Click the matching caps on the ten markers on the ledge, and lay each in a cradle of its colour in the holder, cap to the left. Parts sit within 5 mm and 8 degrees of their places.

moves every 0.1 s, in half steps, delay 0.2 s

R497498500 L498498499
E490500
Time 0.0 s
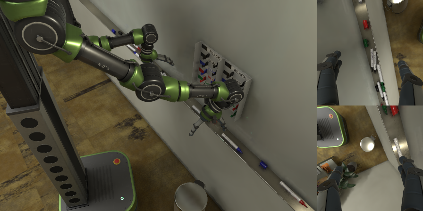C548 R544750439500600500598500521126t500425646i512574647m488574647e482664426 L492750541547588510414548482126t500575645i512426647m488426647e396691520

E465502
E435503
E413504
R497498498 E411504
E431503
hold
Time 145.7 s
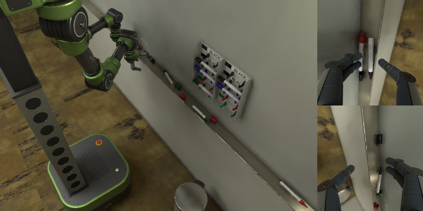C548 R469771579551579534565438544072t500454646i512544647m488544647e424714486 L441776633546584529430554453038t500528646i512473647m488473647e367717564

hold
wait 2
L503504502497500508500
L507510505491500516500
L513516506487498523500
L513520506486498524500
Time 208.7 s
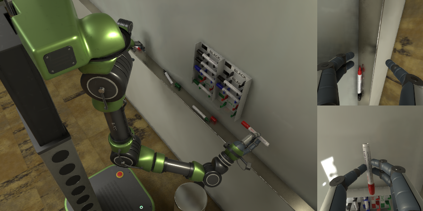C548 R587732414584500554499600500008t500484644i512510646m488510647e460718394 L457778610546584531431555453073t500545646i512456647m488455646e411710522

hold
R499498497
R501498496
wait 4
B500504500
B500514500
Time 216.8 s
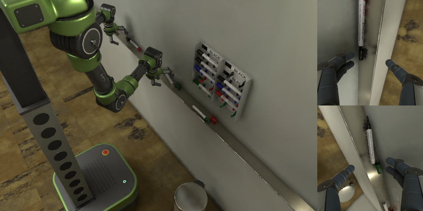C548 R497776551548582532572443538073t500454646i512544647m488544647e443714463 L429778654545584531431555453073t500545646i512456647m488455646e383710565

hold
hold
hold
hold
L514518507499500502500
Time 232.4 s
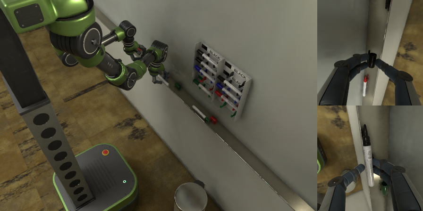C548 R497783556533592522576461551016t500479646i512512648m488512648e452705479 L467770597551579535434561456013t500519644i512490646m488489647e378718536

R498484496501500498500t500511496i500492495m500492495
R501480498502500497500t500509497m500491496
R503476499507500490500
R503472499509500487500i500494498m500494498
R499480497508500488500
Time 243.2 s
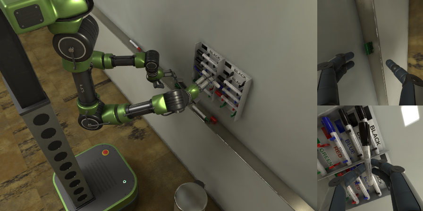C548 R550702467578491562504402480009t500483644i512509647m488509647e425718437 L505774538554577533427563472073t500546646i512455647m488456646e400713527

R544452436474518477500 L512520493477472509500
R527468460483512486500 L505510496485482504500
R511482481 L501504498
hold
hold
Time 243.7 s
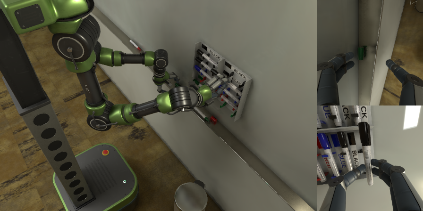C548 R558695457583490556491401495009t500483644i512509647m488509647e433718436 L507778537545584531430554453073t500546646i512455647m488456646e408709528

L497500501
hold
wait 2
R495498504
hold
hold
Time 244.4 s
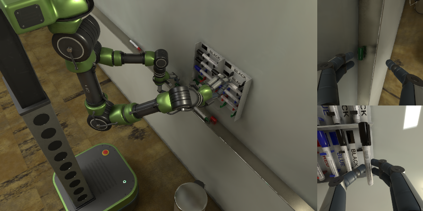C548 R558695457583490555491401495009t500483644i512509647m488509647e432718436 L507778537545584531431554453073t500546646i512455647m488456646e409709528

hold
hold
R517498514502500501500
R536498525504500501500
R546498532
R543500532
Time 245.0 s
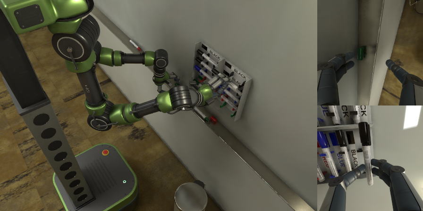C548 R560695458583490555491401494009t500483644i512509647m488509647e434718436 L507778537545584531431554453073t500546646i512455647m488456646e409709528

R530504523
R519506515
R507512507
R501514506t500512496i500489496m500488495
R499512502t500504499i500496499m500496499
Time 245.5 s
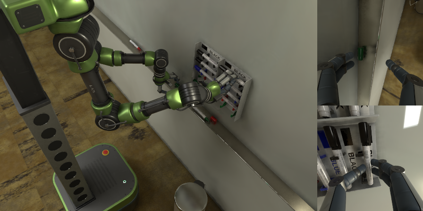C548 R568696463583489555491401493009t500483644i512509647m488509647e440718436 L507778537545584531431554453073t500546646i512455647m488456646e408709528

Rt500499500i500501500m500501500
R497504501t500498500i500502500m500502500
Rt500497500i500503500m500503500
Rt500496500i500504500m500504500
Rt500494500i500509499m500510499
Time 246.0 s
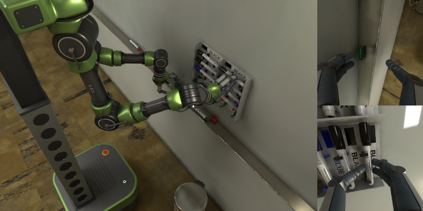C548 R568698463583489555491401493014t500481644i512512647m488512647e439718436 L507778537545584531431554453073t500546646i512455647m488456646e409709528

Rt500495501m500508500
Rt500499501
Rt500503501m500502500
hold
Rt500502500
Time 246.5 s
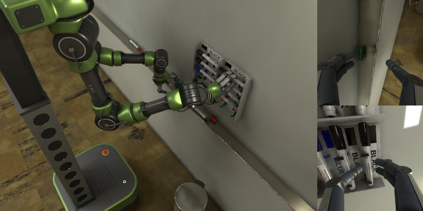C548 R568698463583489555491401493026t500477645i512520646m488520647e439718436 L507778537545584531431554453073t500546646i512455647m488456646e408709528

R496498499
hold
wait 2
R484496491
R471496482
R451496469
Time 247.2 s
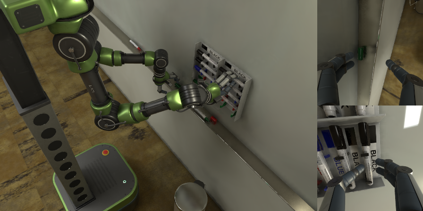C548 R568698463583489555491401493025t500478645i512520646m488520647e439718436 L507778537545584531431554453073t500546646i512455647m488456646e408709528

R438504467498500503500t500495500i500504500m500504500
R433540488489500516500t500490500i500510500m500510500
R434584522477498533500
R438618547469498545500
R443632558466500547500
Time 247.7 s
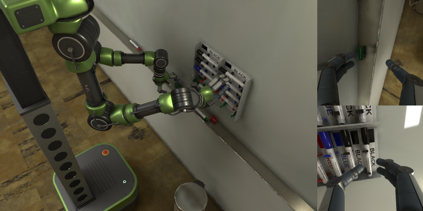C548 R557701458583495555497400496037t500472646i512526646m488526647e429718437 L507778537545584531431554453073t500546646i512455647m488456646e408709528

R449636560467500545500
R453638562468500543500
R457638563469500545500
R461638563468500546500
R468640565467498548500
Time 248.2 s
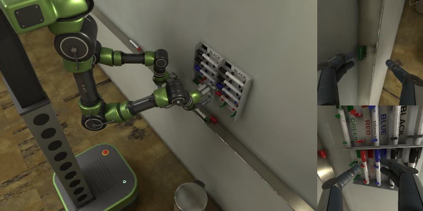C548 R547730471578534552529406519045t500469645i512530646m488530647e425718437 L507778537545584531431554453073t500546646i512455647m488456646e409709528

R472640566466498549500
R478634565467498548500
R480624561467500545500
R484608552470500540500
R487588544476500532500
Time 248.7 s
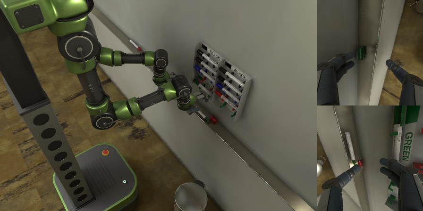C548 R541761484560569540558428538045t500469645i512530646m488530647e438718440 L507778537545584531431554453073t500546646i512455647m488456646e409709528

R491556528485500521500
hold
hold
hold
hold
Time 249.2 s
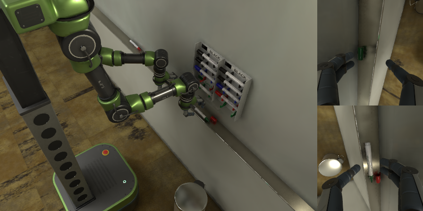C548 R538776491546584530570445547045t500469645i512530646m488530647e447716445 L507778537545584530431554453073t500546646i512455647m488456646e408709528

hold
hold
hold
R500498500
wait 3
L515518506499500502500
L531534511
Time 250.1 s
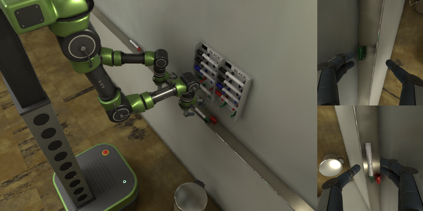C548 R539776491546584530570445547045t500469645i512530646m488530647e447716445 L507778537545584530431554453073t500546646i512455647m488456646e408709528

L533542513499502502500
L522538510
L508528506
L501518503500500500500
L492510504
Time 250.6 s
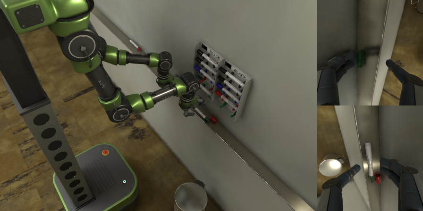C548 R539776491546584530570445547045t500469645i512530646m488530647e447716445 L512785538544585530430553453073t500546646i512455647m488456646e417705529

L487504505
L481502506
L479502505
L478502504
L476500503
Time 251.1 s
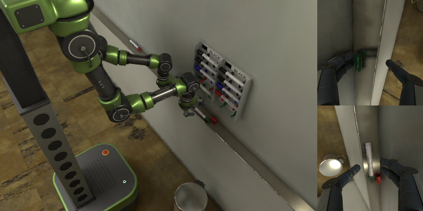C548 R539776491546584530570445547045t500469645i512530646m488530647e447716445 L511787539544585530429553453073t500546646i512455647m488456646e415706529

L474500502
L476498500
L484486499
L489474498
L497468498
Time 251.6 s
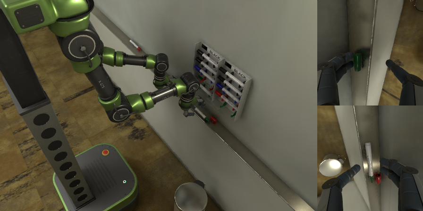C548 R539776491546584530570445547045t500469645i512530646m488530647e447716445 L506787540544585530429553453073t500546646i512455647m488456646e410708530

L499472497
L501482498
L501488498
hold
hold
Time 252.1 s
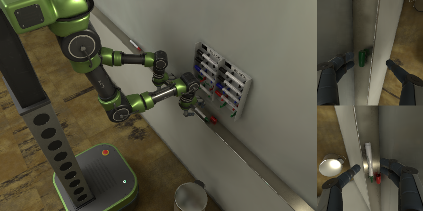C548 R539776491546584530570445547045t500469645i512530646m488530647e447716445 L506782539544585530429553453073t500546646i512455647m488456646e409709529

L500498500
hold
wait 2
R499500502498500503500 L499496504498500503500t500495500i500505500m500505500
R499504502497498505500 L503494507494500508500
R501506503495498507500 L503492509492500512500t500495500i500505500m500505500
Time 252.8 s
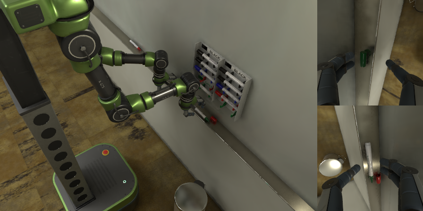C548 R539776491545584530570446547045t500469645i512530646m488530647e447716446 L506782539544585530429553453072t500545646i512456647m488456646e409709529

R501508503494500508500 L506492509492500512500t500495500i500505500m500505500
R503506502494500508500 L506492509492500512500t500495500i500505500m500505500
R503506502494500508500 L506494509492500512500t500498500i500501500m500501500
R503510502492500512500 L504504508t500495499i500504500m500504500
R504516505490500515500 L503516507t500498500i500501500m500501500
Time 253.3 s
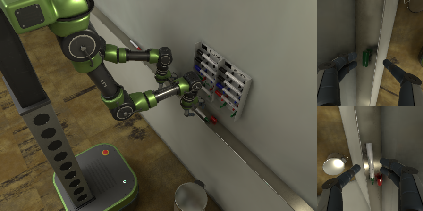C548 R540778491540587527572451549045t500469645i512530646m488530647e451715448 L508781541537590525425544450058t500538646i512463647m488463646e416705531

R505520506491500513500 L502526504t500495500i500504500m500504500
R505526506 L501526503t500498500i500502500m500502500
R502528504 Lt500495499i500505499m500504499
R501528503t500504500i500496500m500496500 L496502499501500498500t500495500i500505500m500505500
R497520501t500505500m500495500 L497494498501500496500i500505500
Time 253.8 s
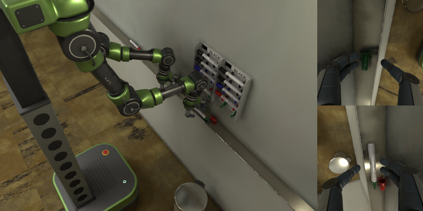C548 R541783492533591523576460551045t500469645i512530646m488530647e458713451 L509785542535591524424542450049t500533645i512467646m488466646e419703532

R496510499t500505500i500496500m500495500 L495492497t500496501i500504501m500504501
R496502499500500500500t500505500i500496500m500495500 L494494498502500497500t500496500i500505500m500504500
R497498498499500502500t500505500i500496500m500495500 L494494498502500497500t500495500i500505500m500505500
R497496498t500505500i500496500m500495500 L494496498502500497500t500495500i500505500m500505500
R495496497t500505500i500496500m500494500 L496496499502500497500t500495500i500505500m500505500
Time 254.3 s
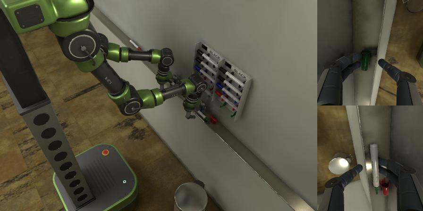C548 R541785492533592523576460551031t500476645i512524646m488525647e458713451 L508784541537590525425544450034t500525645i512474647m488474647e417704532

R496498499t500505500i500496500m500494499 L496496499502500497500t500495500i500505500m500505500
R497498501t500505500i500496500m500494499 L496494499502500497500t500501500i500505500m500505500
Rt500505500i500496500m500494499 L496496499502500497500t500501500i500505500m500505500
R497498501t500499500i500496500m500494500 Li500505500m500505500
Rt500499500i500495500 Li500505500m500505500
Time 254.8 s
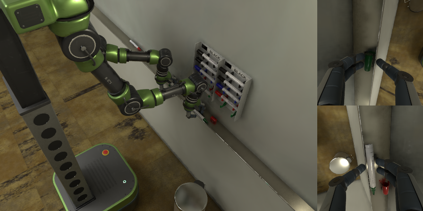C548 R540785492533592522576460551022t500481646i512521647m488521647e458713451 L508784541539588526426547451027t500524646i512481647m488480647e415706531

Ri500495500m500494500 L498500499i500505500m500505500
R496500499i500495500m500493499 L498502499i500505500m500505500
Rt500501499i500494500m500493499 Li500505500m500505500
R494498498m500493499 L496498499i500501500m500502500
R494496498i500493499m500493499 L496494499t500496499i500503499m500502499
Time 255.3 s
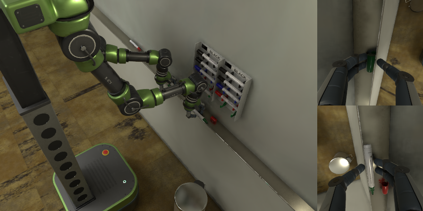C548 R541784492533592523576460551020t500479646i512517648m488516647e458713451 L508784541539588526427547451021t500524646i512486647m488486647e415706531

R495492497i500492499m500493500 L496490499t500492498i500505498m500504498
R497490498i500493499m500494499 L496488499t500490497i500508497m500507497
R497486498t500503499i500497498m500497498 L496484499
R496484499t500506498i500495497m500495497 L496482499t500491497i500508496m500507497
R497482501501500498500t500509497i500494497m500493497 L499480502501500498500i500508497
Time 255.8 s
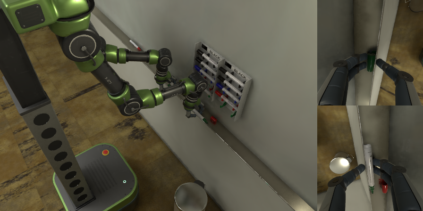C548 R540783492533592522576460551015t500480645i512512648m488512648e458713451 L508783541539588526426547451018t500522645i512487647m488487646e414706531

R499480502503500495500 L501480503503500495500m500506498
R502476501507500490500i500494498 L503476502507500490500t500495499i500504499m500503499
R503472502509500487500 L503474502509500487500t500496499m500502500
R501478503508500488500 L502480501508500488500t500495499m500503499
R497486501 L499486502t500494498i500505498m500504499
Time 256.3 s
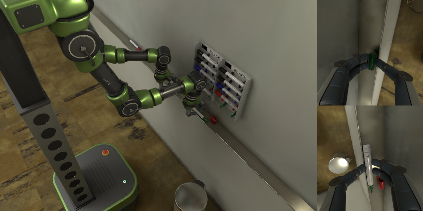C548 R541779492537590525574456550011t500483644i512511646m488511646e455714450 L508778541543586529428551453014t500520645i512489646m488489646e411708530

Lt500493498i500506498m500505498
hold
hold
R481484516500482486500 L489476502500492483500
R462470534501462470500 L481450504497486466500
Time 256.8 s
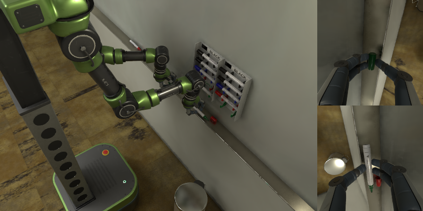C548 R541777492539588527573452549011t500483644i512511646m488511646e453714449 L508777542545584531430554454013t500519645i512489646m488489646e409709530

R442462553503444453500 L469434506492480448500
R433462563502436443500 L464428510487478438500
R429468568501432438500 L465432512480478433500
R431474572501432435500 L470436516475482434500
R434480576501432431500 L476442517468486434500
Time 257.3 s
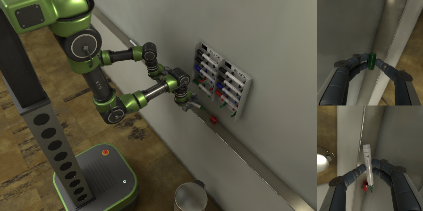C548 R530770504552571546527434570011t500483644i512511646m488511646e436718442 L503763543569565532462570440013t500519645i512489646m488489646e388716530

R436484580501434428500 L478446519464488436500
R436486582500438425500 L479448520457492439500
R438486584500442422500 L481448521452496443500
R438490586500444422500 L483450525449500448500
R441492590501446421500 L485454526446502451500
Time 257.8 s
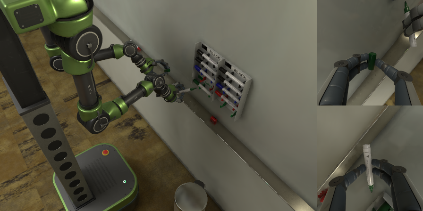C548 R517766522556543571459439568011t500483644i512511646m488511646e423718431 L500752547590539522495557418013t500519645i512489646m488489646e368718529

R443496590502452423500 L490458525446506455500
R447500588502458426500 L493464524446508458500
R451504585504464430500 L496468524448510459500
R455508583505466433500 L499474523450512463500
R462514576505472440500 L503484521455512467500
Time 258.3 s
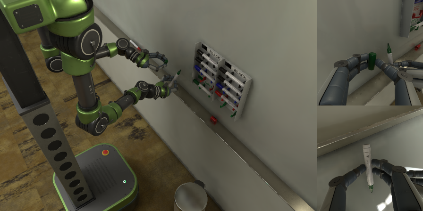C548 R508766539548517586419471551011t500483644i512511646m488511646e425718431 L498744551598518508503525403013t500519645i512489646m488489646e365718528

R469522566505478450500 L506494519463512472500
R479532549505484465500 L511508512473508479500
R487542530503490478500 L514520507484504489500
R494538513502494489500m500494497 L512522501492502494500
L508514498
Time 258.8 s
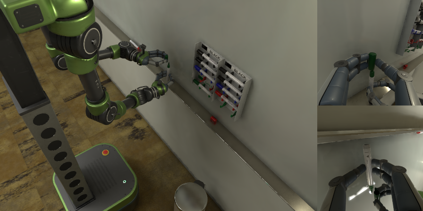C548 R502771552537501593407499537011t500483644i512511646m488511646e433718445 L500743555600501499499500400013t500519645i512489646m488489646e373718532

R498508499
hold
hold
hold
hold
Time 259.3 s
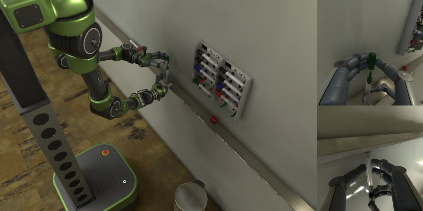C548 R502774552536500593407500536011t500483644i512511646m488511646e435717449 L501745555600500498498498400013t500519645i512489646m488489646e375718533

hold
hold
hold
R498500496497500501500 L497512498
R496500495494500501500 L497524498503500499500
L497532498
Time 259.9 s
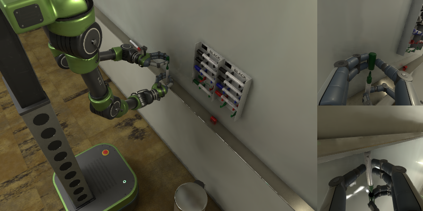C548 R502774552536500593407500536011t500483644i512511646m488510646e435718449 L501746555600500498498498400013t500519645i512489646m488489646e375718533

R498502496496500502500 L498534499
L498534499
L498532499
L498526499
L498520499
